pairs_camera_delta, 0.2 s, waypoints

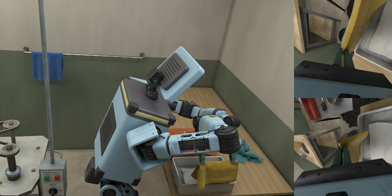R 289 337 1427, 2 100 -6, -23 7 97, 5. L 457 338 1455, 1 100 -6, -19 6 98, 8. Base. Camera 1981, 11 -87 -47

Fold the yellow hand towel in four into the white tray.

R: position x=+5 y=+33 z=-27 rotation rx=-4.1 ry=+0.0 rz=-1.0 grip=-5 | L: position x=+6 y=+33 z=-27 rotation rx=-4.2 ry=+0.1 rz=-1.1 grip=-4 | base forward=+0 left=+0 turn_left=+0.0
